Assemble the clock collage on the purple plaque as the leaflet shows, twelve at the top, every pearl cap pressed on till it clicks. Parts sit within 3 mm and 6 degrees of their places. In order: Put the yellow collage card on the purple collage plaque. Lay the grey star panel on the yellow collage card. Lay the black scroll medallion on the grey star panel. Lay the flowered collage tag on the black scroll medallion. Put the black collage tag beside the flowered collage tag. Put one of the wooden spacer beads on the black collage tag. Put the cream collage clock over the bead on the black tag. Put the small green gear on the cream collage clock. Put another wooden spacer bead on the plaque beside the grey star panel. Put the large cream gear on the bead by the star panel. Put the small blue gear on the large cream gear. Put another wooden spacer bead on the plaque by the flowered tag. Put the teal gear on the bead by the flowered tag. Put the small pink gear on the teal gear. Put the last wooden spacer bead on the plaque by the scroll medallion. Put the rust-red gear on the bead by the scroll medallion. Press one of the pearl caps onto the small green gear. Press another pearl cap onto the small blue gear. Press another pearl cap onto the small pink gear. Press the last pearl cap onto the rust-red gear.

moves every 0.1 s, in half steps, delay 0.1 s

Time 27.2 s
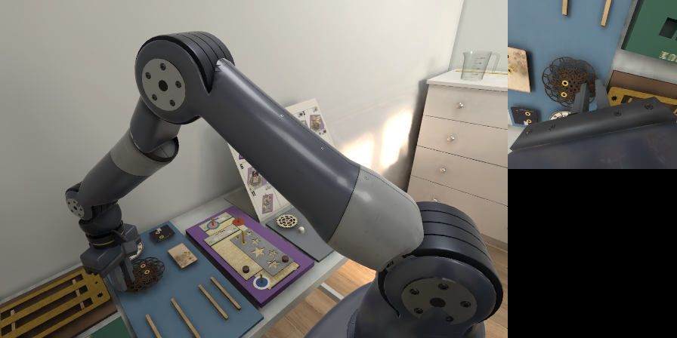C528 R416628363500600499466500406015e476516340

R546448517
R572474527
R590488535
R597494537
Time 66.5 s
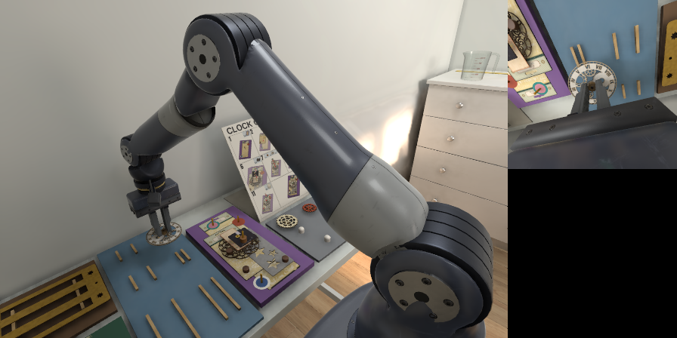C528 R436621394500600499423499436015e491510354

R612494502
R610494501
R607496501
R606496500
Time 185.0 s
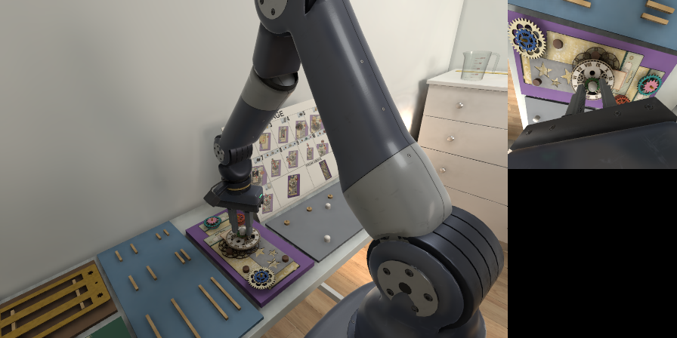C528 R481622394500600499406500534028e512497354

R557482500
R580498504
R596512506
R603520506
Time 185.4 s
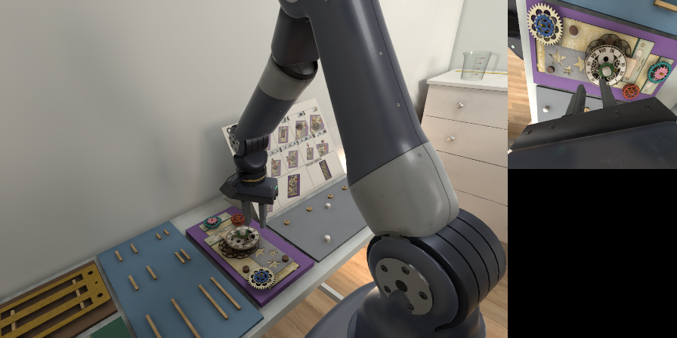C528 R494621394500600499406500534028e521494353

R601520505
R603520506
R599518504
R595518503
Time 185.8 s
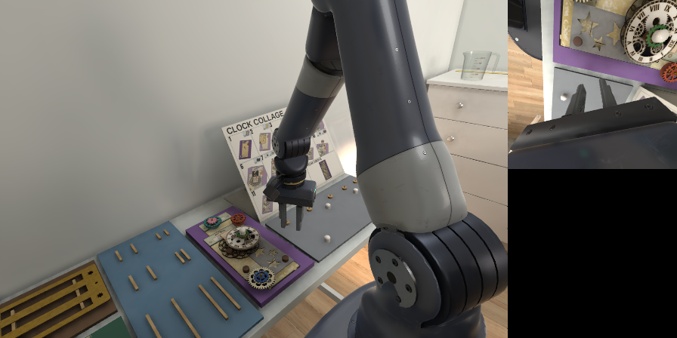C528 R519626395499600499406500534028e531493357

R588518504
R565514503
R538506501
R518502501
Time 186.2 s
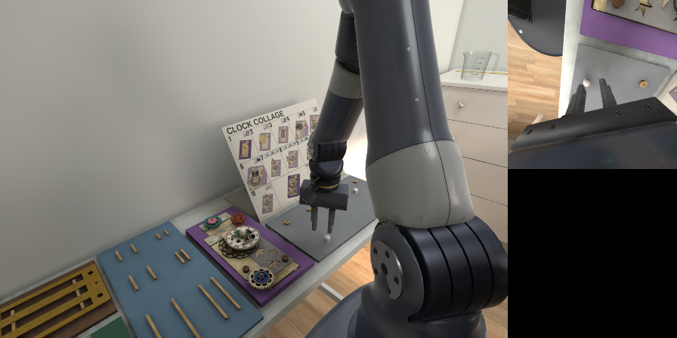C528 R533628396499600499406500534028e538494360

hold
hold
hold
hold
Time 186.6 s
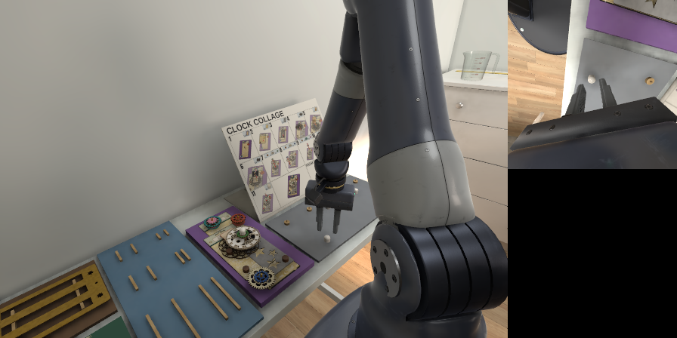C528 R534629396500600499406500534028e538494360

hold
R497498501
hold
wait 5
R502510497
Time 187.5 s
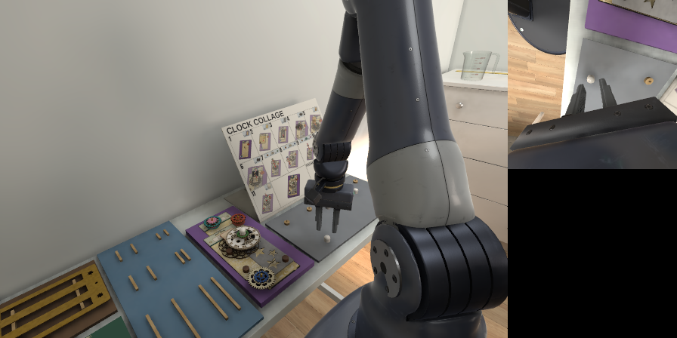C528 R534629396500600499406500534028e538494360

R502520492
R501526494
R500528496
R501522498
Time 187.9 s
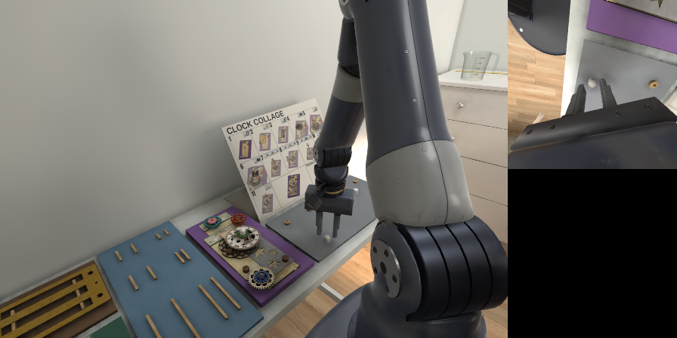C528 R534633395500600499406500534028e538497365

R500514500
hold
R501502498
hold
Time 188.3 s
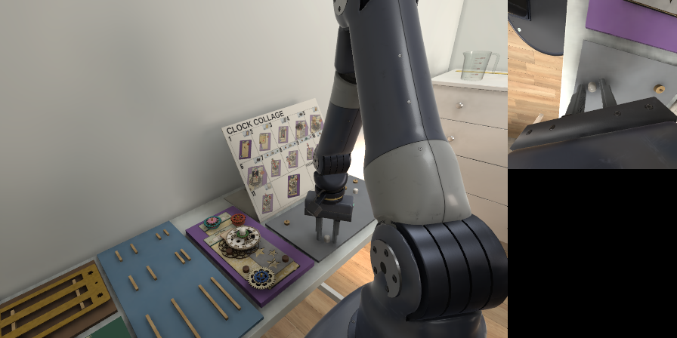C528 R534636395500600499406500534028e537499366

hold
R500498500500500500472
hold
hold
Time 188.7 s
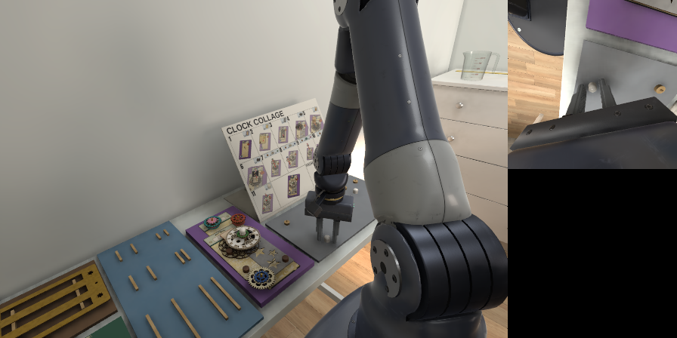C528 R534636395500600499406500534018e537499366

hold
hold
hold
R499486497
R494472494
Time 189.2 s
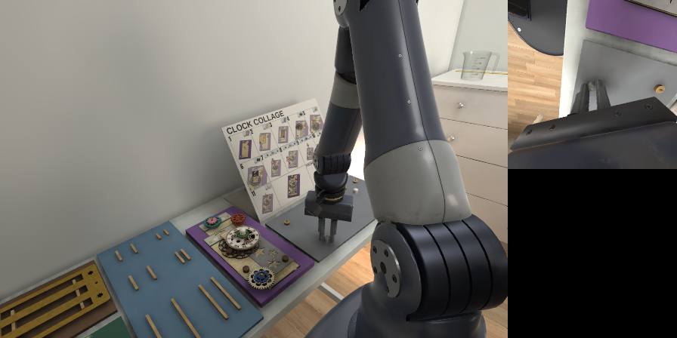C528 R534636395500600499406500534015e537498365

R477464480
R457462466
R438472451
R425488441
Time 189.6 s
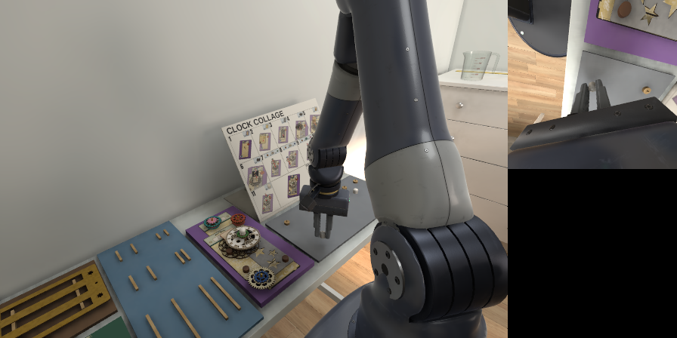C528 R525628388500600499406501534015e533492355

R420494438
R418492437
R419492436
R419494436
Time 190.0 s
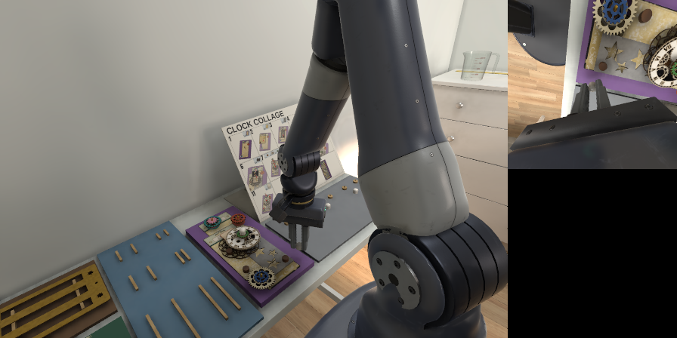C528 R507626374501600500406501534015e523490347

R424494440
R430494444
R449496460
R468496475
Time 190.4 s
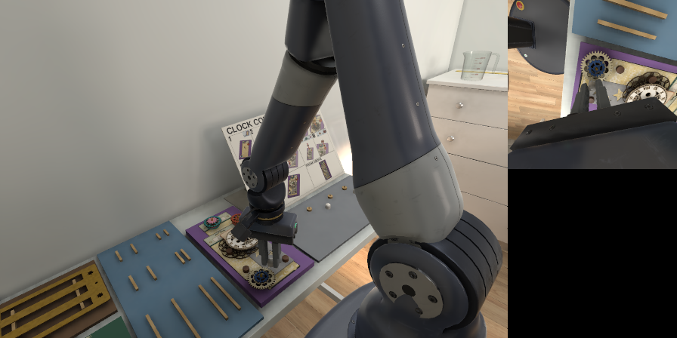C528 R494625363501600500406501534015e516489340

R485498489
hold
hold
hold
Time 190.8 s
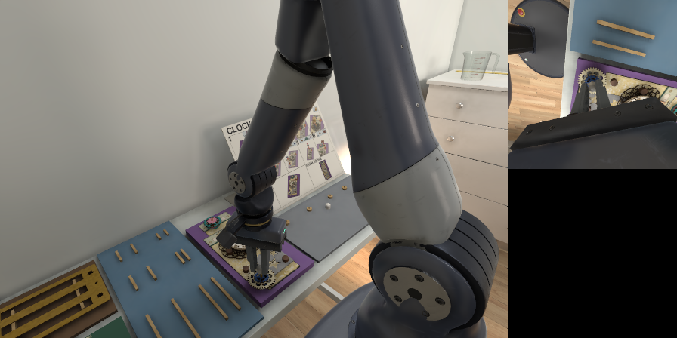C528 R491625361500600499406501534015e516489339

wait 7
R504506500
R506510501
R503510502
R502510501
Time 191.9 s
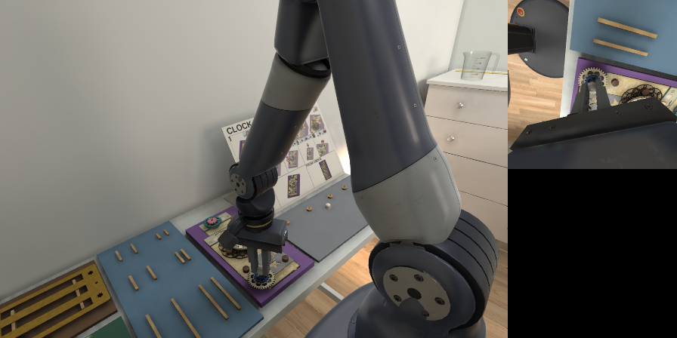C528 R491627362500600499406501534015e515490340

R502510501501500503500
R503510499
R503510499
R502508501
